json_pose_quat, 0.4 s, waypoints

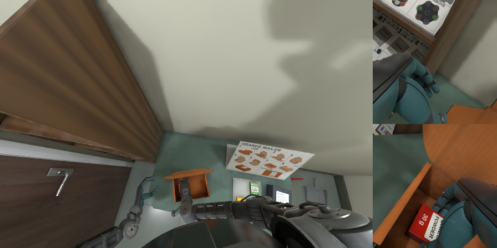R 121 28 840, 0 0 -100, 100 -8 0, 50, tips 15 14 124, 21 79 125, 4 79 125, -12 79 122. L 193 179 1008, 31 -81 -50, -93 -37 1, 36, tips 15 -21 125, 21 -72 125, 4 -73 125, -13 -73 122. Base. Head -12 69. Camera 215 -12 1809, 35 -8 -93, -21 -98 0
{"right": {"position": [0.121, 0.028, 0.840], "rotation": [0.001, 0.734, 0.680, -0.001], "gripper": 0.050, "thumb": [0.015, 0.014, 0.124], "index": [0.021, 0.079, 0.125], "middle": [0.004, 0.079, 0.125], "ring": [-0.012, 0.079, 0.122]}, "left": {"position": [0.193, 0.179, 1.008], "rotation": [0.285, 0.716, -0.486, 0.412], "gripper": 0.036, "thumb": [0.015, -0.021, 0.125], "index": [0.021, -0.072, 0.125], "middle": [0.004, -0.073, 0.125], "ring": [-0.013, -0.073, 0.122]}, "base": [0.000, 0.000, 0.000], "head": [-0.211, 1.201]}

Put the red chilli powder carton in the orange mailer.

{"right": {"position": [0.121, 0.028, 0.841], "rotation": [0.000, 0.733, 0.680, -0.001], "gripper": 0.068, "thumb": [0.015, 0.003, 0.124], "index": [0.021, 0.090, 0.125], "middle": [0.004, 0.090, 0.125], "ring": [-0.012, 0.090, 0.122]}}
